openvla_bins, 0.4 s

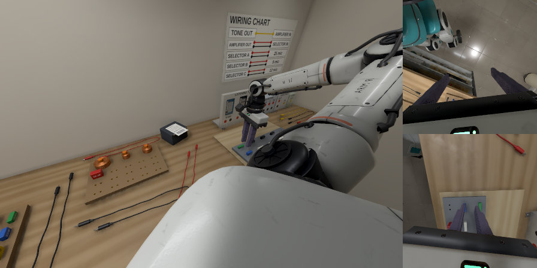R 218 38 650, 0 82 57, -33 -54 77, 29. L -324 346 -123, 0 82 57, -43 51 -74, 128. Base. Head -64 35. Camera 1356, 0 -82 -57

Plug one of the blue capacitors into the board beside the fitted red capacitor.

148 147 129 128 104 112 57 128 128 128 128 128 128 255 128 128 128 128 128
